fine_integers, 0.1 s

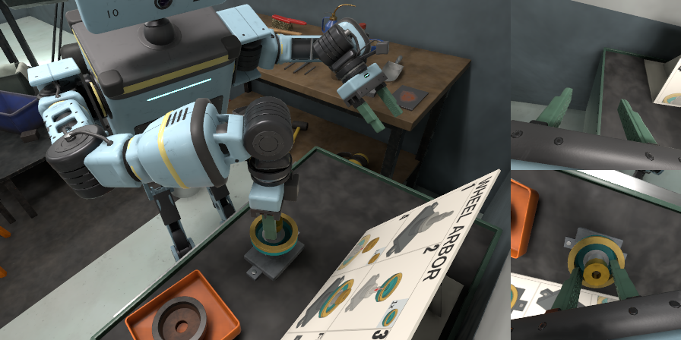R 577 -12 105, 1 1 -100, -70 71 0, 43. L 513 353 149, 76 17 -63, 21 -98 -1, 70. Camera 904 -225 586, -65 37 -67, 54 84 -6
57734,-1246,10529,-11874,28996,45,4325,51347,35266,14887,-27291,-2817,-13040,7020

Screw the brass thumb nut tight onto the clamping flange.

57732,-1239,10541,-11813,29020,40,2325,51354,35261,14859,-27291,-2818,-13040,7020
